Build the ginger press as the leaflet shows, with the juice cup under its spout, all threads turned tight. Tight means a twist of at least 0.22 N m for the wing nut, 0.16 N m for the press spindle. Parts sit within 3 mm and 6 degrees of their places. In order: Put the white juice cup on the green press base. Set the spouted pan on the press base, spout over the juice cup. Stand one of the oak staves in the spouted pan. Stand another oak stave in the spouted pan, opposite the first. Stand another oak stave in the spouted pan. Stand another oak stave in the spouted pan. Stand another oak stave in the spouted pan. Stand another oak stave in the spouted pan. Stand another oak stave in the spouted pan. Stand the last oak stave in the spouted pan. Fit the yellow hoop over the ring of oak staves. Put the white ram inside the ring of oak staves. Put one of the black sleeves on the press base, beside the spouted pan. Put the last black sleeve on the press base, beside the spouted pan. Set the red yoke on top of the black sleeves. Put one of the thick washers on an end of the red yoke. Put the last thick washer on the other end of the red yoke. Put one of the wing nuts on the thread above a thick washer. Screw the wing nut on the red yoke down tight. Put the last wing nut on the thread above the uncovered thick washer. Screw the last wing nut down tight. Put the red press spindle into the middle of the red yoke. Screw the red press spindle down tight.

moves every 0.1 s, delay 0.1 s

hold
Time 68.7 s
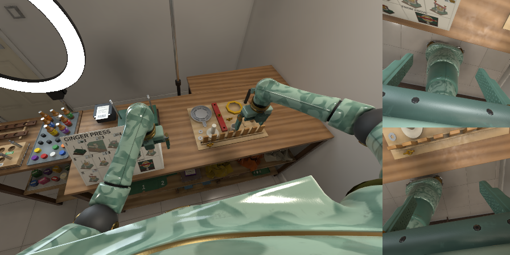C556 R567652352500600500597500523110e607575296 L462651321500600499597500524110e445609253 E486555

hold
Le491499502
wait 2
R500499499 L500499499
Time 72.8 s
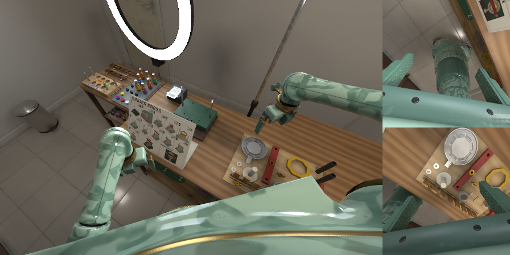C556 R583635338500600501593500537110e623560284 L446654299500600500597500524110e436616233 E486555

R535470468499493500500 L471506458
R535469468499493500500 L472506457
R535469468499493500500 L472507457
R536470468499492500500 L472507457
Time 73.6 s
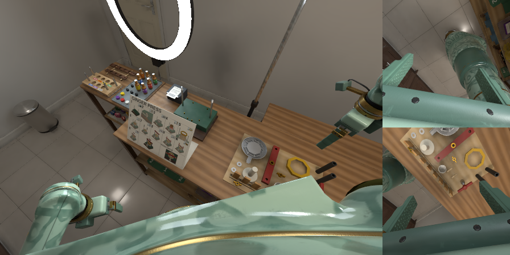C556 R613608310500600500582500557110e633519253 L421659262500600499597500524110e415609193 E486555

R536471469499493500500 L476506463
R536471469499493500500 L479505469
R535471469500494500500 L485503478
R535471469500493500500e487491462 L491501487
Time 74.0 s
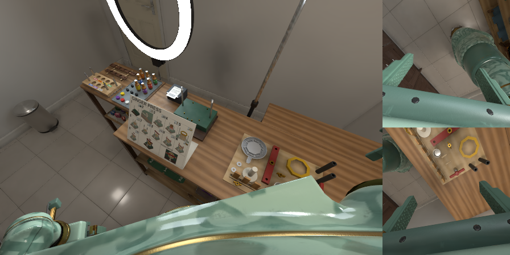C556 R629595297500600500576500565110e629508234 L411662247500600499597501524110e408598177 E486555

R535471469499492500500e488496467 L495500494
R535471469499492500500
R535471469500491500500 L500500500
R535472469500490499500
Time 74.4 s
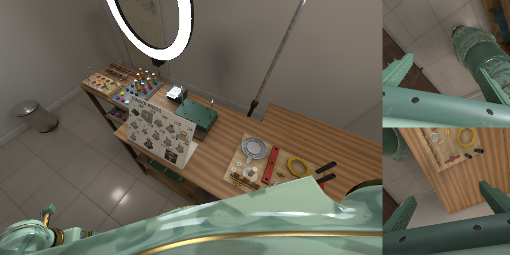C556 R644582283499600500567500574110e623505219 L409662244499600499597501524110e407595174 E486555

R531476473499490499500
R525481478499490500500
R516488487499492500500
R507495494500494499500
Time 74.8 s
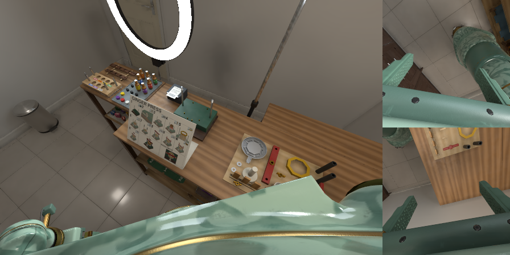C556 R656573272499600500555500583110e619506211 L409662244499600499597501524110e408595174 E486555

R502498498
hold
R500500500
hold
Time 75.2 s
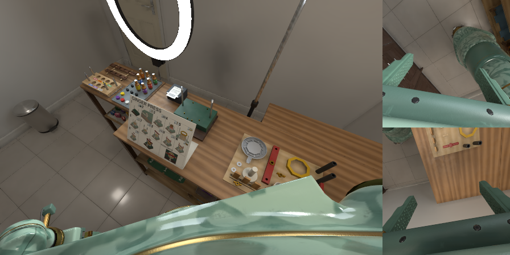C556 R657572271500600500552500585110e619506210 L409662244499600499597501524110e408595174 E486555

hold
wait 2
R499503500e500502502 L500504500e496502500
R500510500e499504504 L500511500e490505501
R500516500e498509504 L500517500e486509502
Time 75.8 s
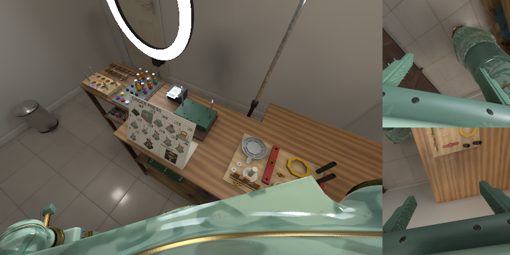C556 R657572271500600500552500585110e619506210 L409662244499600499597501524110e407595174 E486555

R500522500e498513504 L500522500e485512503
R500525501e499517504 L499525499e487514503
R500524500e499518503 L500524499e489515503
R500521500e499518502 L500521500e490515503
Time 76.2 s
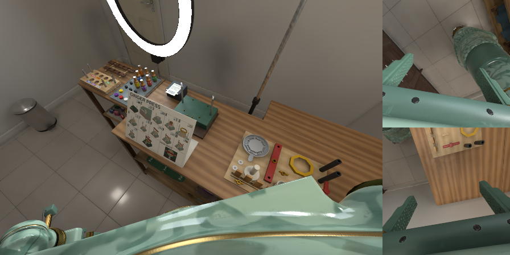C556 R658574271500600500552500585110e618503211 L409663244499600499597501524110e401592175 E486555

R500519500e499518502 L500519500e491515503
R500519500e499517502 L500519500500500499500e492515503
R500519500e499517502 L500519500e492515503
R499519500e499518502 L500520500e491515503
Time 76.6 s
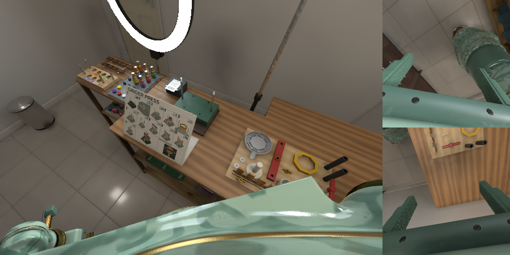C556 R658574270500600500552500585110e618502212 L409664243500600499597501524110e397589176 E486555

R500520500e499519502 L500520500e490515504
R500521500e499519502 L500521500e489514505
R500519500e498518502 L500519500e487512506
R500513500e497515502 L499513500e485509506
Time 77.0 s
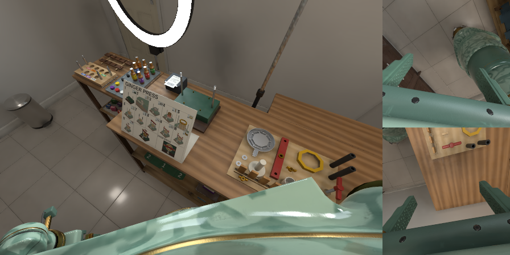C556 R658574269500600500552500585110e617501212 L410664243500600499597500524110e393587177 E486555

R500505500 L500506500e486501505
L500501500e492497504
R500500499
hold
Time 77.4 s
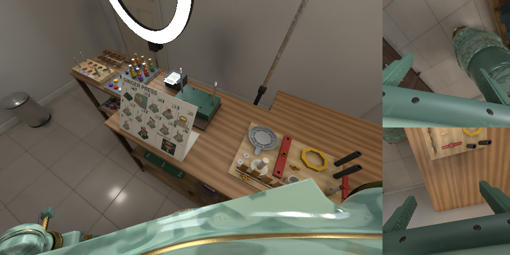C556 R658571269500600500552500585110e616500211 L410661242500600499597500524110e388583178 E486555

hold
E499500
E486497
E459492
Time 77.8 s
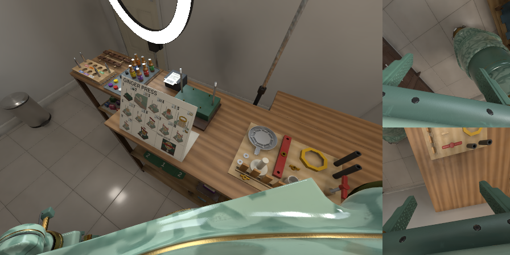C556 R658572269500600500552500586110e616500212 L410662242500600499597500524110e388583178 E486555

E432486
E418483
E427485
hold
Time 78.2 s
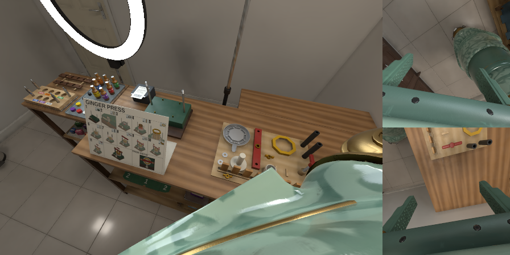C552 R641573310500600500527500596110e617501244 L410663216500600499587500549110e407584149 E470552

hold
hold
hold
hold
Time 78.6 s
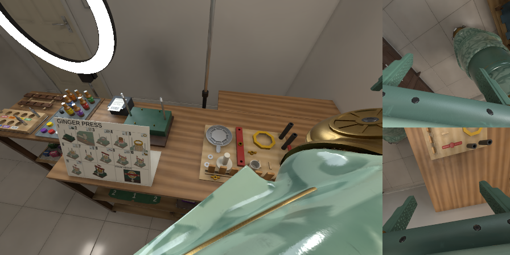C551 R631574326500600500515500599110e614502257 L412663206500600499581500559110e417584139 E463550

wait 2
R497503500500497500500
R494509501500494500500
R487522502500492500500
R479535503500490500500
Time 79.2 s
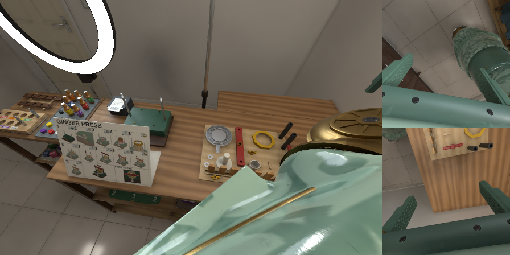C551 R629577326500600500509500600110e615503257 L412663206500600499581500559110e417584139 E463550

R475542504500489500500
R474544504500489500500
R474544504500490500500
R474544504500491500500
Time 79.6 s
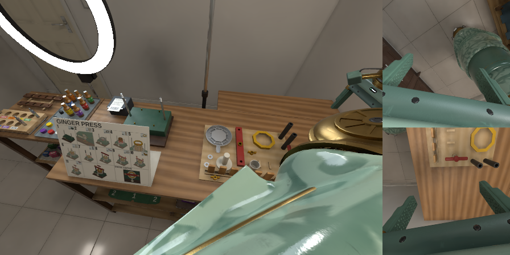C551 R618595327500600500493500600110e619510260 L412663206500600499581500559110e417584139 E463550

R474545504500491500500
R475545504500491500460e507523523
R475545504500491500460
R475544505500491500466
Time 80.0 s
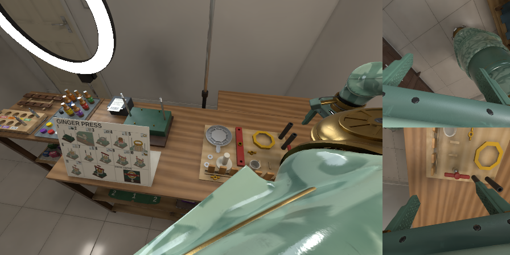C551 R607616329500600500479500598083e623519270 L412663206500600499581500559110e417584139 E463550

R474544505500490500500
R474544505501489500500e497524534 L500500500
R474544504501490500500e495525534
R474544503500491500500e491523538
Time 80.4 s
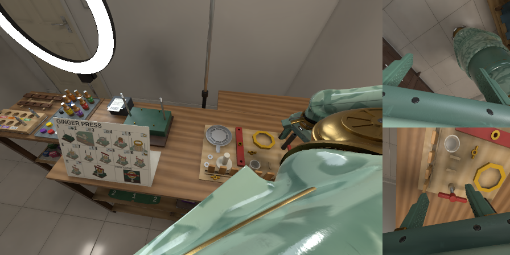C551 R595636331500600500464500593064e623529285 L412663206500600499581500559110e417584138 E463550

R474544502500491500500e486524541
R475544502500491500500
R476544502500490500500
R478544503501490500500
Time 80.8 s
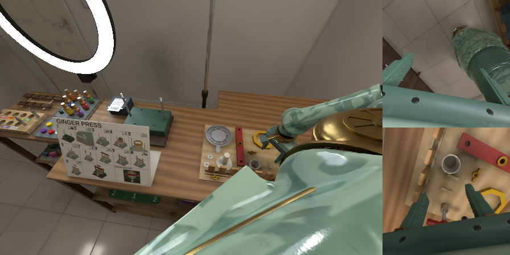C551 R584656333500600499452501588064e617540303 L412663206500600499581500559110e417584139 E463550

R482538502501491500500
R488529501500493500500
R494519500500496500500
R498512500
